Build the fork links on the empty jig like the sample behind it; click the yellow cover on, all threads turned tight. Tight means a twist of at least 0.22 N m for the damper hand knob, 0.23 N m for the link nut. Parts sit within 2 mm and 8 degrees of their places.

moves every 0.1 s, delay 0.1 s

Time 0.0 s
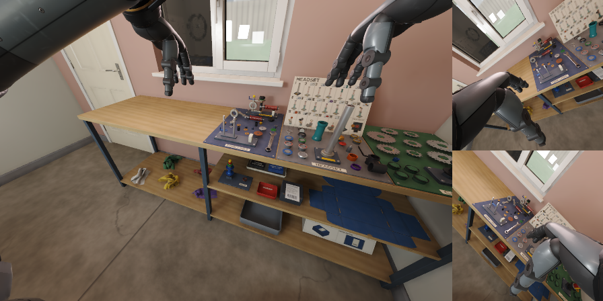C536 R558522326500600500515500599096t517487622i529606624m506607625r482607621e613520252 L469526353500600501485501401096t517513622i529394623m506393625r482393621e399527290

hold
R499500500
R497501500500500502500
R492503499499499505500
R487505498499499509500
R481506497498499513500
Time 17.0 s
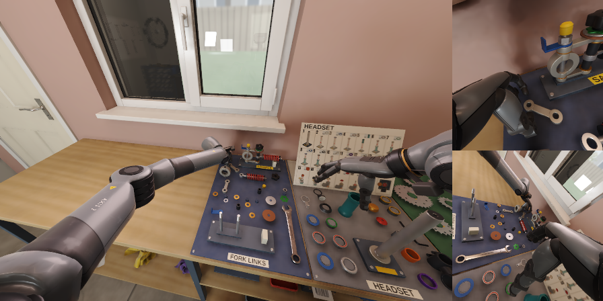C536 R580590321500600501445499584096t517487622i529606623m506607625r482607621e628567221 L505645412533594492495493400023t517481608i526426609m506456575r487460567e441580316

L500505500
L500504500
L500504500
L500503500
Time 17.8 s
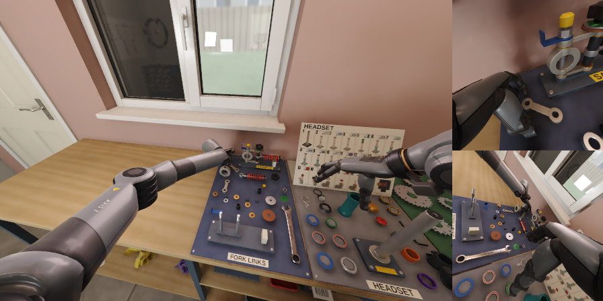C536 R580590321500600501445499584096t517487622i529606623m506607625r482607621e628567221 L505647413533594492495493400023t517481608i526427609m506456575r487460567e442582315

hold
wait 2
L499499499499500500500
L499499498
L500500498
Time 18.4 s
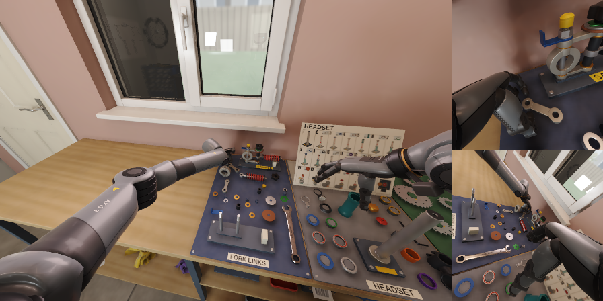C536 R580590321500600501445499584096t517487622i529606623m506607625r482607621e628567221 L505647412533594491495492400023t517481608i526426609m506456575r487460567e442582315

L500502499
hold
hold
Lt500497500i500503500
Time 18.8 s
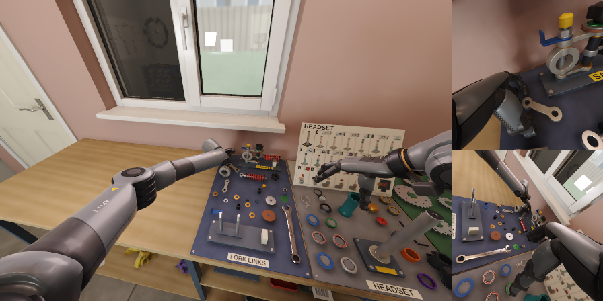C536 R580590321500600501445499584096t517487622i529606623m506607625r482607621e628567221 L505647412533594491495493400023t517481608i526427609m506456575r487460567e442582315

Lt500495500i500505500
hold
Li500505500
Li500505500
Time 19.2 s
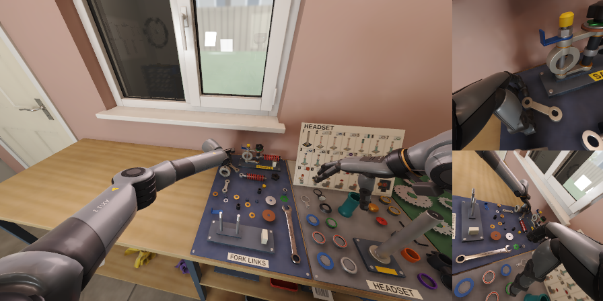C536 R580590321500600501445499584096t517487622i529606623m506607625r482607621e628567221 L505647412533594491495492400016t517476608i526431609m506456575r487460567e442582315

Lt500499500
Lt500498500i500504501
Lt500497500i500504500
Lt500496500i500505500
